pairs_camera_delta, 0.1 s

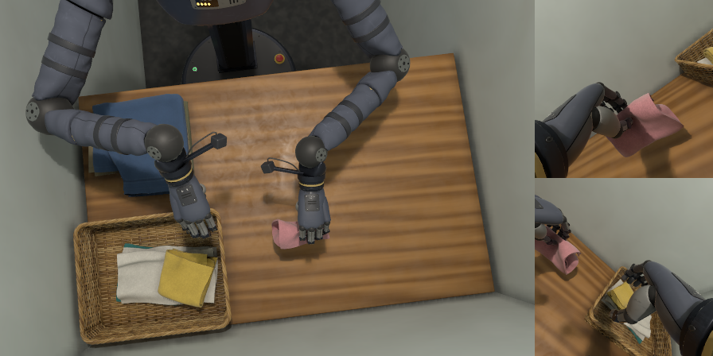R -141 79 904, 6 29 96, 30 91 -29, 65, tips 15 7 124, 21 87 125, 4 87 125, -13 88 121, -28 90 109. L 94 134 993, 3 54 84, -4 -84 54, 13, tips 16 -34 123, 21 -62 126, 4 -61 125, -13 -57 122, -27 -58 109. Base. Camera 1169, 0 -10 -100

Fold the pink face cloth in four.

R: position x=+0 y=+0 z=+0 grip=-1 thumb thumb_x=+0 thumb_y=+0 thumb_z=+0 index index_x=+0 index_y=+0 index_z=+0 middle middle_x=+0 middle_y=+0 middle_z=+0 ring ring_x=+0 ring_y=+0 ring_z=+0 little little_x=+0 little_y=+0 little_z=+0 | L: position x=-5 y=+25 z=+17 rotation rx=-5.3 ry=-0.1 rz=-0.5 grip=-13 thumb thumb_x=+1 thumb_y=-14 thumb_z=-5 index index_x=+0 index_y=+11 index_z=-3 middle middle_x=+0 middle_y=+5 middle_z=-2 ring ring_x=+0 ring_y=+1 ring_z=-1 little little_x=+0 little_y=+0 little_z=+0 | base forward=+0 left=+0 turn_left=+0.0
